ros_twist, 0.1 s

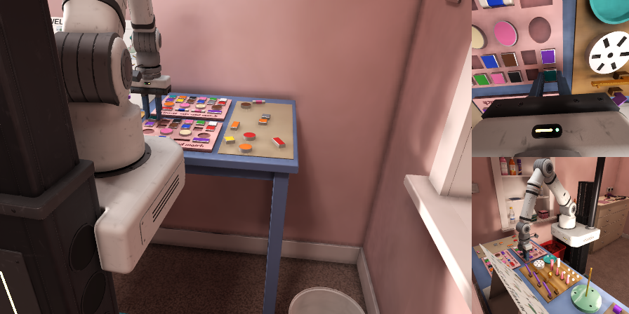R 507 100 808, -1 0 -100, -7 100 0, 25. Base. Camera -483 -346 1229, 87 16 -47, 20 -98 2

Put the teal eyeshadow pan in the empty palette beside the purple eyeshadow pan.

twist: {linear: {x: 0.001, y: 0.000, z: -0.015}, angular: {x: 0.00, y: 0.00, z: 0.00}}
gripper: {position: 0.019}
cmd_vel: {linear: {x: 0.000, y: 0.000}, angular: {z: 0.00}}
